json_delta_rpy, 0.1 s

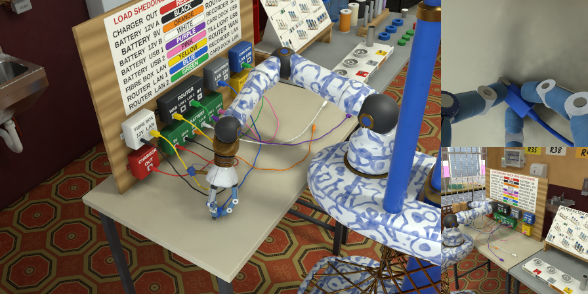R 371 359 18, -3 35 -94, 6 -93 -35, 16, tips 0 -16 146, 14 8 147, -14 8 146. Base. Camera -273 1089 975, 52 -61 -60, -80 -60 -8

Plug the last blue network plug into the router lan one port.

{"arm": {"position": {"x": 0.6, "y": -0.4, "z": 0.9}, "rotation": {"roll": 2.3, "pitch": 0.4, "yaw": 0.0}, "grip": 0.00}}
